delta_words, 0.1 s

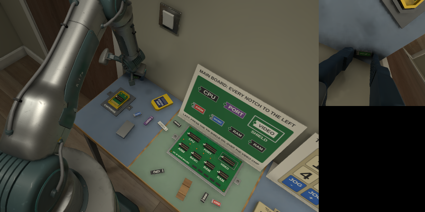R -79 846 749, -7 89 46, -97 -17 18, 45. Camera 868, 6 83 56, 100 -7 0

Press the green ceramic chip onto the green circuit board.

R away 1
